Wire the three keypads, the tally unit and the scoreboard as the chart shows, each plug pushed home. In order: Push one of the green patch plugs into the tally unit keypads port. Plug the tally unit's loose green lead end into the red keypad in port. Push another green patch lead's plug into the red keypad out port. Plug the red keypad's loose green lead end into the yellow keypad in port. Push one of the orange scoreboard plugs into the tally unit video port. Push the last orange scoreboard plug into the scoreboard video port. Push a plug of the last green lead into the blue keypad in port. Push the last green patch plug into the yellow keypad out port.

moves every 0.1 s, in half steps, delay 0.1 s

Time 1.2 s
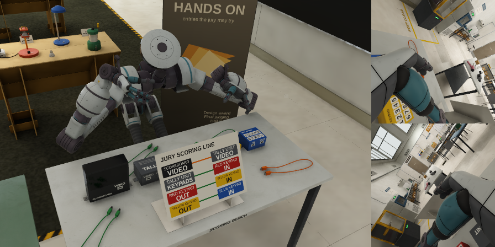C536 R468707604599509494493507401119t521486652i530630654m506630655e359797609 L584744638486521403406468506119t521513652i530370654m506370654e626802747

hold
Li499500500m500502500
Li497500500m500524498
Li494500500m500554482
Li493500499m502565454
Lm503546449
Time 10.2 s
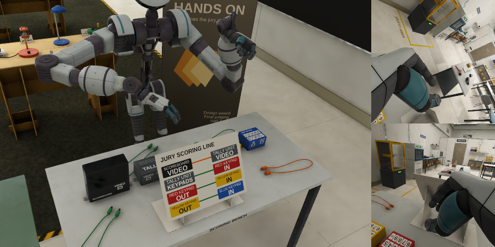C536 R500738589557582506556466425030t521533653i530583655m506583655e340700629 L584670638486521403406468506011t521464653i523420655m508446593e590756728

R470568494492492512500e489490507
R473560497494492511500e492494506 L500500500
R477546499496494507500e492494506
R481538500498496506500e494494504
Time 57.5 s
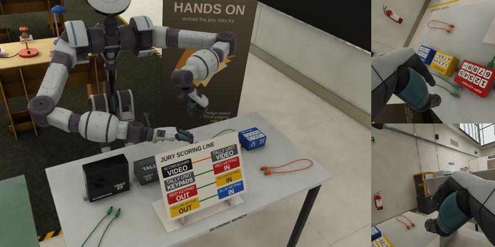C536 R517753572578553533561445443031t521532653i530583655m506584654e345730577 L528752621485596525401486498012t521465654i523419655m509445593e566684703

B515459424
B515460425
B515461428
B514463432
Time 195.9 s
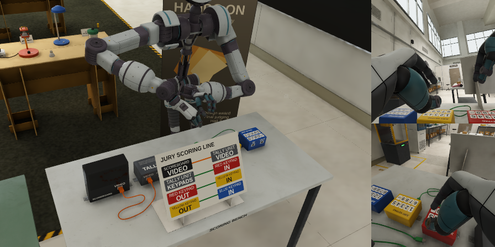C536 R532768621543587525558495418011t522536653i523581655m508554593e390694673 L548773657524544413446580525030t522467653i530417655m506416654e620789765

R473592537 L496562501500500500500e493510515
R475586536 L496552499
R482582530 L497546497
R486576523 L499536497
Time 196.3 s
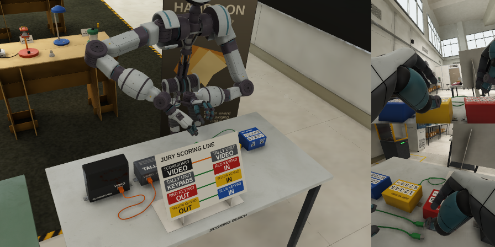C536 R527787628543587524557494418011t522536653i523581655m508554593e389698674 L547786658524543413446580525030t522467653i530417655m506416654e618791768

R491566514 L498520499
R492558510
R494548504
R497538501
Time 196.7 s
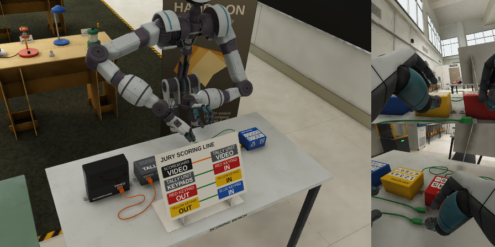C536 R526801631543587524557494418011t522536653i523581655m508554593e390704674 L546791657523543413446580525030t522467653i530417655m506416654e617792770

R500522500
R500508500
hold
hold
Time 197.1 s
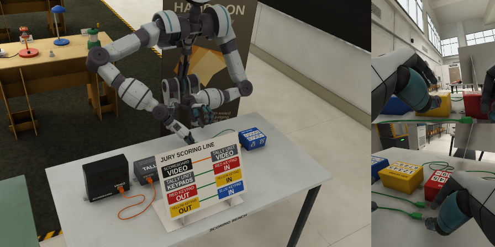C536 R525806631543587524557494418011t522536653i523581655m508554593e391706673 L546791657523543413446580525030t522467653i530417655m506416654e617792769

hold
R513512506500494500500
R525522513500486500500
R534530518502484501500
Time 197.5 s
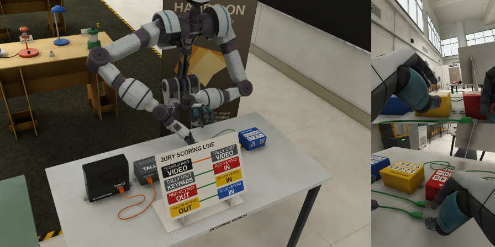C536 R526806632543587524558494419011t522536653i523581655m508554593e391706673 L546791657523543413446580525030t522467653i530417655m506416654e617792769

R531528515502488501500t499501500i500498500
R523528514500492500500t499504500i500494500
R513522511i501494500 L500500500
Rt500504500i501494500
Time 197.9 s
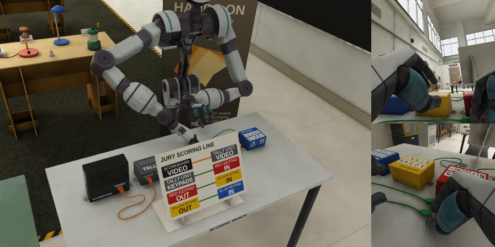C536 R532812635540587529565495424009t521537653i523578655m508554593e398708667 L547791657523544413446580525030t522467653i530417655m506416654e617792769

R501510504t499503501i501494500
Rt499502501i500494500
Rt499499500i500497499
Rt499503498i501493497m501500498
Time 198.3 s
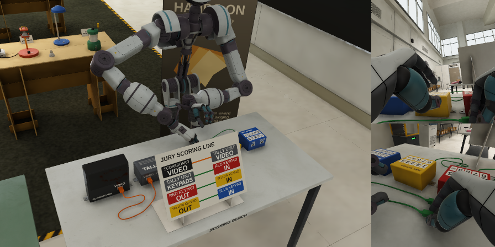C536 R532812636540587529566495425001t523542653i524572656m508554593e398709667 L546791657523543413446580525030t522467653i530417655m506416654e617792770

R500508500t500507497i502490496m501499496
R500496500t500509497i502489496e501494498
R502484501502502501500m500500496
R504466501503506503500t500508498i501492497m500500496
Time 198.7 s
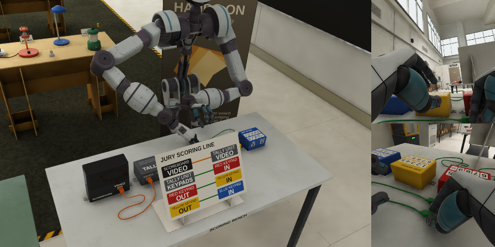C536 R532812636540587529566495425000t522542652i525571654m509554590e398708667 L546791657523544413446580526030t522467653i530417655m506416654e617792770

R505456504506508508500t500504499i500496499m500500496
R507458504508512513500t500503499i500497499m500500496
R512466508512516515500t501504499i501495499m500500496 L499500502500502500500
R516472509515520520500i501495499m500500497 L505500504500506500500
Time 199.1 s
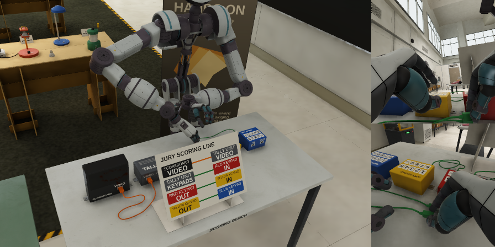C536 R533804637537588531560502420000t521542652i524571655m509554584e397705667 L546791657523543413446580525030t522467653i530417655m506416654e617792769

R516476509518520523500t501505499i501494498m500501497 L511500506500510500500
R518474508518520523500t501506499i501493498 L515500507500514500500e545478511
R518476510518522523500t502508498i501492497m500501498 L516500508500518500500
R517476512518522523500t502509497i501492497m500501498 L516496508498520499500
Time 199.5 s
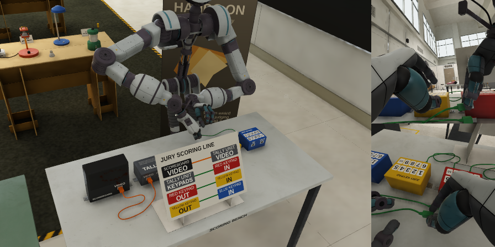C536 R536799639529589536547520414001t521542653i524571655m509555581e401703664 L548791658517543411448580529030t522467653i530417655m506416654e622790771

R513478511516520522500t502510497i502490497 L514500509500520500500
R514478509515518520500 L513498504500520500500
R513480506513516519500e539482473 L512498502500518500500
R513484506513516517500 L511500499500516500500
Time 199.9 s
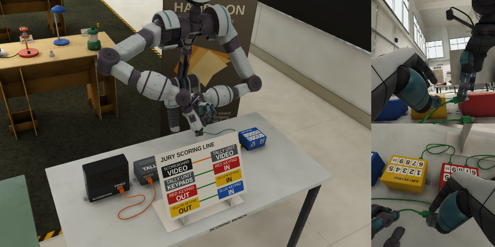C536 R538795641523588541532533411000t522543652i525571655m509556579e407701659 L550790659506543410452580535030t522467653i530417655m506416654e633785774

R511486506511514516500 L507502498500516500500
R509486505510512514500t502508498i501492497 L503502491500514500500e528476497
R507486504509510511500t502506499i500493498 L498504487500512500500e518480491
R505490504507508511500t502503500i500497499 L493506483e504490487
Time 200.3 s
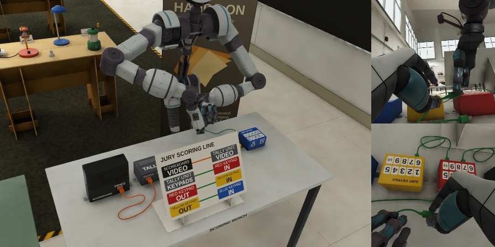C536 R540792642518587547517544412001t522542652i525571655m509556579e414698655 L551790659496543410456580540030t522467653i530417655m506416654e639780776

R505492504506508508500i500497499m500500501 L491504482500504500500
R504496501504504506500t501504499 L491502489
Rm500499502
L500500500
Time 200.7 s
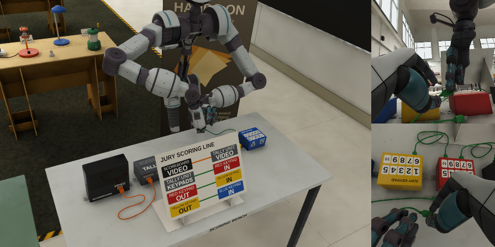C536 R541790643516586549511548413002t523542653i524572655m509556580e418697653 L549791656493543410458580542030t522467653i530417655m506416654e640779773

hold
hold
L491506489499494504500
L482512477499490510500
L476514471499490510500
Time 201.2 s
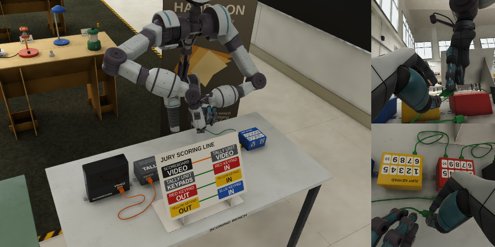C536 R541790643515586549511548413001t523542653i524572655m509555581e418697653 L549791655494543410456580541030t522467653i530417655m506416654e638780773

L480510470499492508500t500499500i500502500m500502500
L487508475t500496500i500505500m500505500e475508479
L494506481i500505500e487500481
L497502489t500496500i500505500m500505500
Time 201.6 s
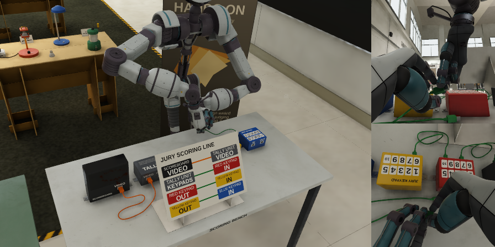C536 R541790643516586549511548413001t523542653i524572655m509555581e418697653 L545794649497542409450578538027t522466653i530419655m506418654e630784769

Lt500496500i500506500m500505500
Li500506500m500505500
Lt500496500i500506500m500505500
Lt500496500m500505500
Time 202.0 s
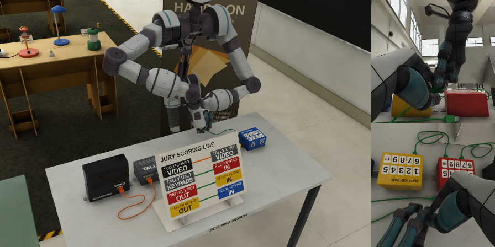C536 R541791643515586549511548413001t523542653i524572655m509555581e418697653 L545794648497542409450578538015t522461653i530426655m506425654e630784767

Lt500501500i500501499m500505500
Lm500505500
Lt500495499i500506499m500501500
Lt501484496i500511497m500502498
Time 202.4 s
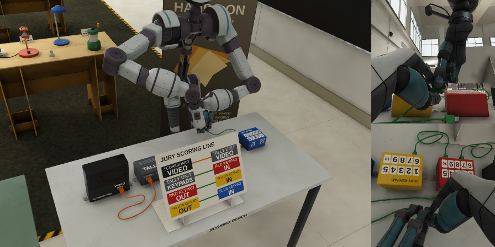C536 R541791643515586549511548413001t523542653i524572655m509555581e418697653 L545794648497542409450578538012t522462653i530427655m506431655e630784767

Lt502476493i499516495m500504497
Lt502475491i499518493m501507496
hold
Lt503476492
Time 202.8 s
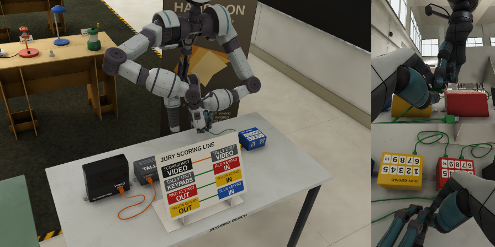C536 R541790643515586549511548413001t523542653i524572655m509555581e418697653 L545794648496542409450578538008t521458653i530428655m506430654e630784767

Rt500502499i500497499
R500498500t501500500i500499500
Rt500499500i500501500
hold
R494488492498500499500t500499500i500501500
R484470480496496501500t500498500i500501500
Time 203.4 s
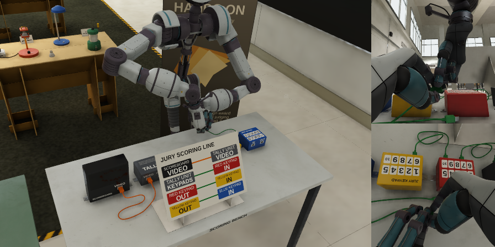C536 R541790643515586549511548413003t522541653i524573655m509555581e418697653 L545794648496542409450578538008t521458653i530428655m506430654e630784767

R477464473491490503500t500495500i499505499
R482476479483482507500i499507499m500501504
R491494489476476509500i499506500m500500505 L508500509
R500506494472474509500t500499500 L526500523
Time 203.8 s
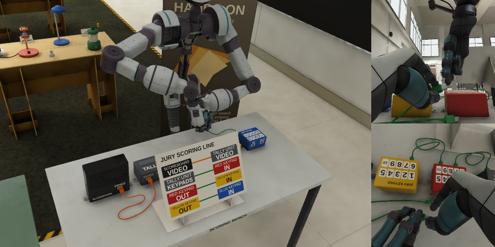C536 R537785639511589544516542411009t522537653i523578654m509555582e415695654 L545794648497542409450578538008t521458653i530428655m506430654e630784767

R503512499472472509500t499500500m500500503 L546500539e541486541
R502512501472472509500m500500503 L559500551e554480552
R502512501472472509500 L566500556e560474560
R499516502472472509500m499500503 L566502560e558474566
